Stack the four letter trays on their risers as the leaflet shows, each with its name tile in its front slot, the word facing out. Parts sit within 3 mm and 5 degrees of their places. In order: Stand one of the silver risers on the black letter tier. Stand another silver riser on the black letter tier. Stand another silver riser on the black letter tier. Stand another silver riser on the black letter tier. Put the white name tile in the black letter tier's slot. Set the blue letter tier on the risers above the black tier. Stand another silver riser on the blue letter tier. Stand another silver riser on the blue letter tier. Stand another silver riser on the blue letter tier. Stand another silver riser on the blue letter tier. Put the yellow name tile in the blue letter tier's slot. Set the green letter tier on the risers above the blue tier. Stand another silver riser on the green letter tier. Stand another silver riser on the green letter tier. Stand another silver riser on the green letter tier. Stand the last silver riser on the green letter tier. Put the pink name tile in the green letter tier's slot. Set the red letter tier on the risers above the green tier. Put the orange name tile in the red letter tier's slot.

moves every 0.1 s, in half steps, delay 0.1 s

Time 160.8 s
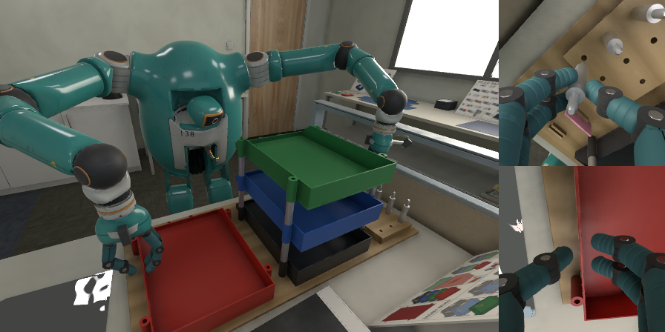C527 R444604335505600503589494546016t500483645i512516647m488516646e378534371 L601592424502600505470506405005t500510645i512488646m488488646e586511490

L500378500
L497376500
L492380496
L483386495
L467396494
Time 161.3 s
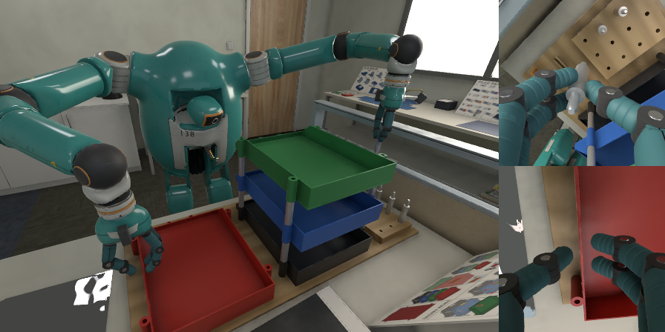C527 R444604335505600503589494546016t500483645i512516647m488516646e378534371 L599559423502600505470505405005t500510645i512488646m488488646e584503494

L450408489
L433426484e492476481
L421444482e494478477
L415462481
L415478481
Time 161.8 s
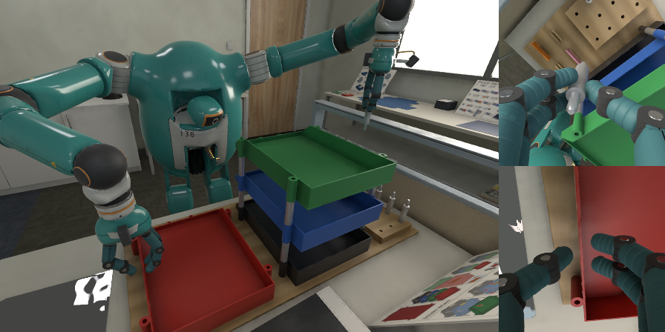C527 R444603335505600503589494546016t500483645i512516647m488516646e378534371 L582537420502600505470506405005t500510645i512488646m488488646e583497490

L415490481
L415496481
L415500481
L417500480
L417498480e492488458
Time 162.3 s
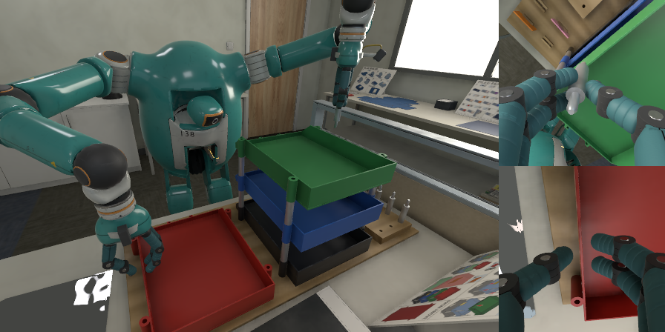C527 R444604335505600503589494546016t500483645i512516647m488516646e378534371 L559535415503600506470506405005t500510645i512488646m488488646e582496481

L418500481e488486456
L416500483e485490450
L418502481e483490447
L415498481
L416498483
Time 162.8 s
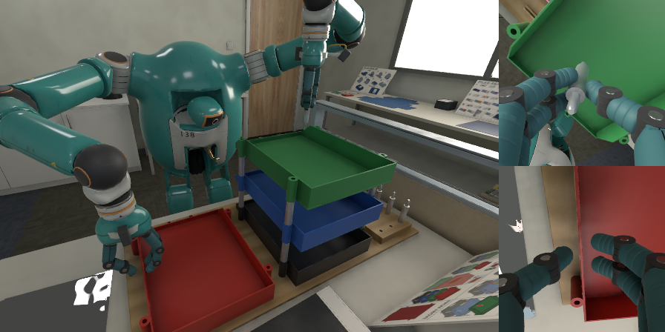C527 R444604335505600503589494546016t500483645i512516647m488516646e378534371 L536535410503600505470506405005t500510645i512488646m488488646e578493468

L416500483
L418500481
L417500480
L418500481
L418500481e454484447
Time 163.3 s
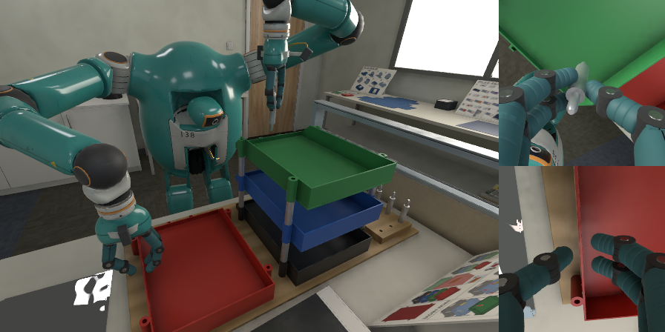C527 R444604335505600503589494546016t500483645i512516647m488516646e378534371 L513535405503600506470506405005t500510645i512488646m488488646e569490451

L419500483e451484449
L433500487e457486460
L453502489
L477498493
hold
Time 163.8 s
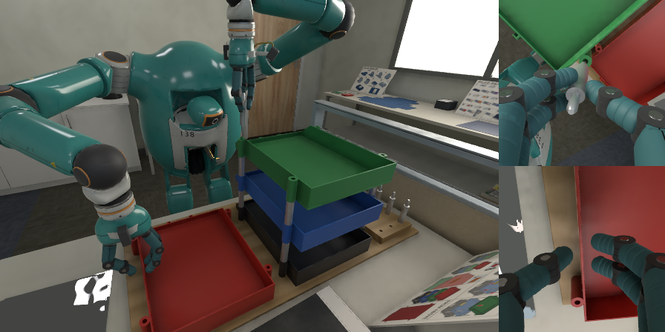C527 R444604335505600503589494546016t500483645i512516647m488516646e378534371 L495535402502600506470506405005t500510645i512488646m488488646e557486439

L500500500
hold
L500502500t500491496i500509496
L500512497504500499500
L502524496507500499500
L500524497504500499500
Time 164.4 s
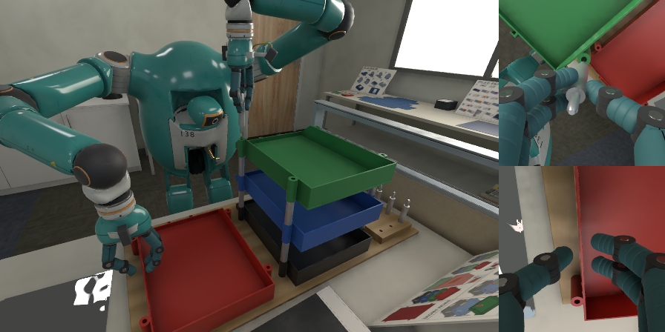C527 R444603335505600503589494546016t500483645i512516647m488516646e378534371 L495536401502600507470507405005t500511645i512489646m488488646e556487438

L500520500
L500520500
L500524500
L500524500
L500520500
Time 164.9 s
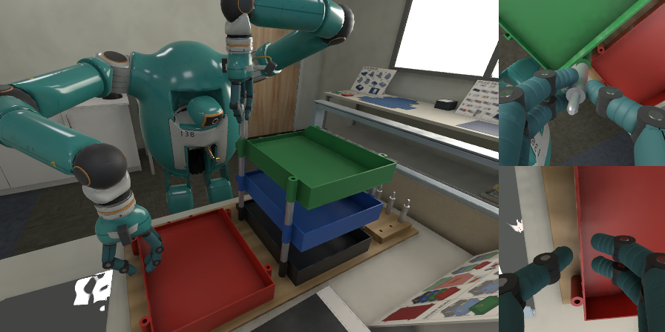C527 R444604335505600503589494546016t500483645i512516647m488516646e378534371 L495543401503600508470509405005t500511645i512489646m488488646e556490436

L500510500
L500504500
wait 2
L500500500t500495499i500504499m500504499
Lt500500501i500500501m500500501
L500500500t500501500i500499500m500498500
Lt500503499i500497499m500497499
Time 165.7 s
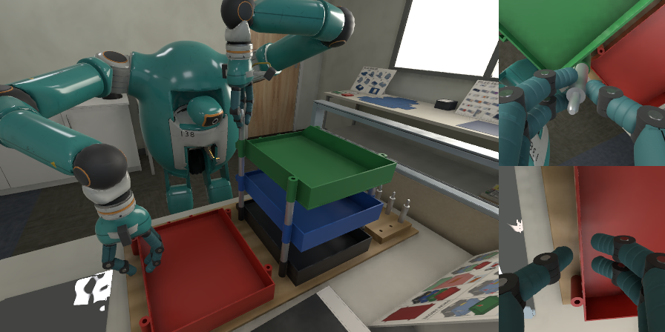C527 R444604335505600503589494546016t500483645i512516647m488516646e378534371 L495545401503600508470509405007t500512646i512488647m488488647e557491436

Lt500504499i500496499m500496499
L500500500t500506500i500494500m500495500
L500498500t500505500m500495501
L500492500i500498501m500498501
L500476500
L503460500
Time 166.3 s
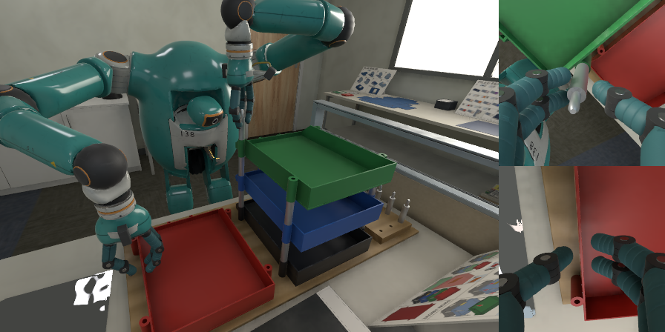C527 R444604335505600503589494546016t500483645i512516647m488516646e378534371 L495545401503600508470509405019t500518645i512482646m488482646e557491436

L511438501
L527428504
L566450508
L605484512
L623502516e567516577
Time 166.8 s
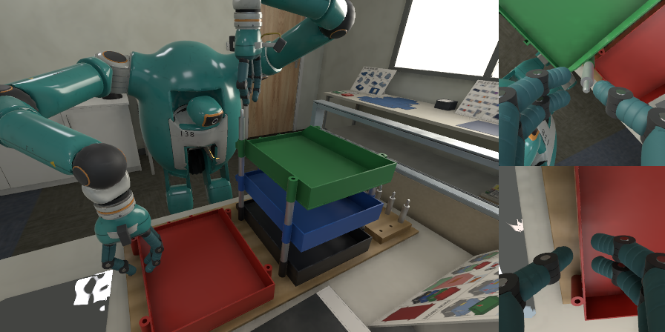C527 R444603335505600503589494546016t500483645i512516647m488516646e378534371 L502530402503600508470509405019t500519645i512482647m488482647e559486442

L625502517
L621500516499500498500
L622500514
L622500514
L623500516500500500500
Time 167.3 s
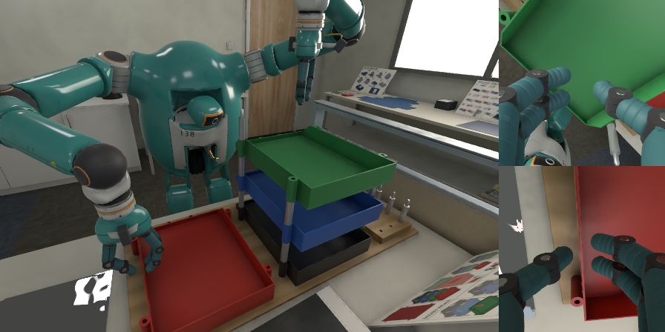C527 R444604335505600503589494546016t500483645i512516647m488516646e378534371 L536530406502600508470508405019t500519645i512482647m488482647e575491462

L622500517
L621502516499500498500e517508550
L619506514e511506542
L618512515
L614524513
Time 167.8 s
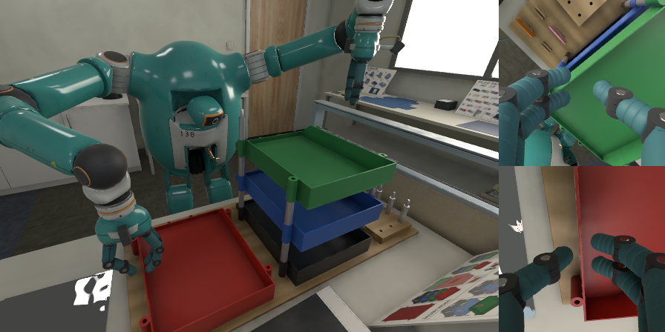C527 R444604335505600503589494546016t500483645i512516647m488516646e378534371 L570531410502600507470507405019t500519645i512482647m488482647e581495476

L607536514499500498500
L591552511
L580566510
L560576508
L545584505
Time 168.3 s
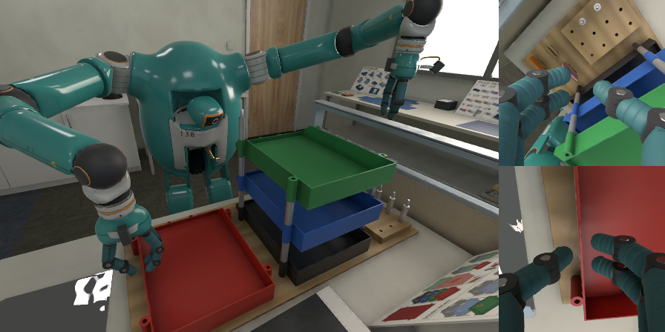C527 R444604335505600503589494546016t500483645i512516647m488516646e378534371 L597543413501600507470507405019t500519645i512482647m488482647e583500481

L531588503
L521588504
L511588501e504516505
L504586499497500500500
L500584500
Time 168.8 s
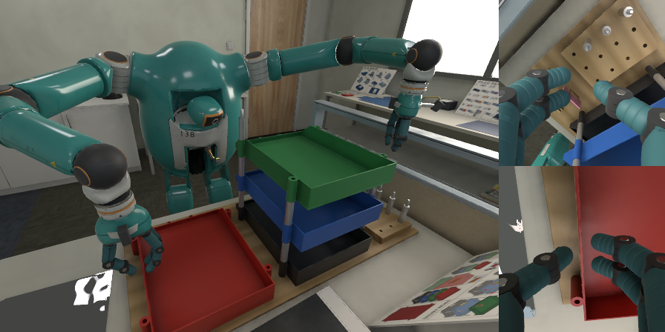C527 R444604335505600503589494546016t500483645i512516647m488516646e378534371 L606567414502600507470507405019t500519645i512482647m488482647e585506482

L501584502
L500584500
L500582500
L500566500
L500548500
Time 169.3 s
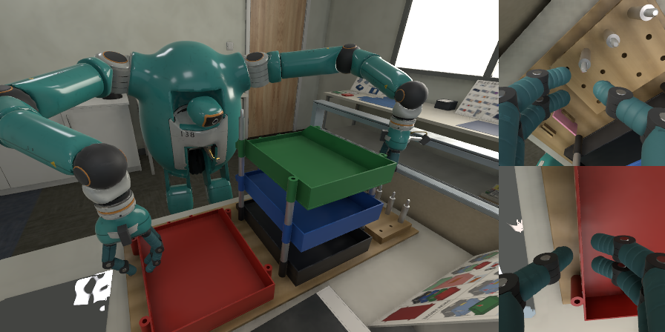C527 R444604335505600503589494546016t500483645i512516647m488516646e378534371 L606590414502600506470506405019t500519645i512482647m488482647e586514481

L500526500
hold
hold
hold
hold
L499518498
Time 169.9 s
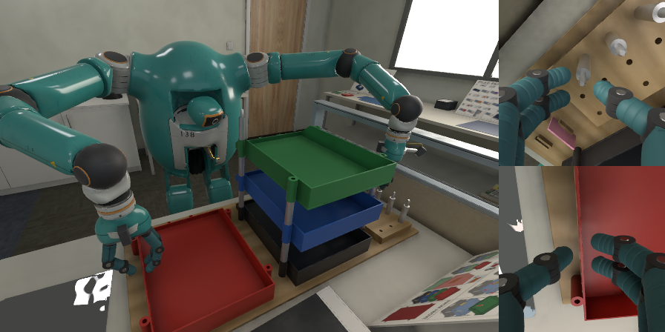C527 R444604335505600503589494546016t500483645i512516647m488516646e378534371 L606597414502600506470506405019t500519645i512482647m488482647e586516480

L500538497t500497500i500505500m500504500
L502546499t500496500m500505500
L500540500t500496500i500506500m500505500
L498524501t500496500i500506500m500505500
Lt500496500i500506500m500505500
